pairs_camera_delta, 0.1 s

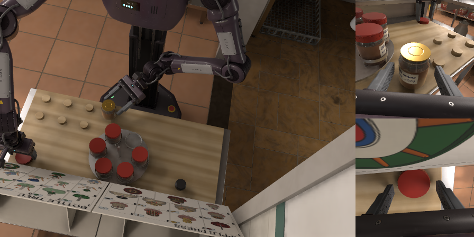R -569 130 1316, -13 42 90, -98 -21 -4, 74. L -255 -54 1423, -76 65 -4, -64 -73 25, 71. Base. Camera 2227, 13 -42 -90

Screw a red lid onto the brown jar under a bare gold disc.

R: position x=+0 y=+4 z=+8 | L: position x=-13 y=+12 z=+4
